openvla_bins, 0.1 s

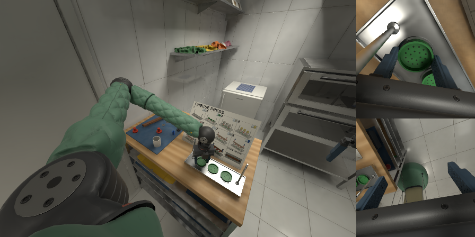R 567 157 374, 0 82 57, 74 38 -55, 110. L 139 253 706, 1 82 57, 100 -5 6, 59. Base. Head 42 34. Camera 1545, -1 -82 -57

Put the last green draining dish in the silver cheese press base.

128 128 128 128 128 128 255 128 128 128 128 128 128 162 128 128 128 128 128
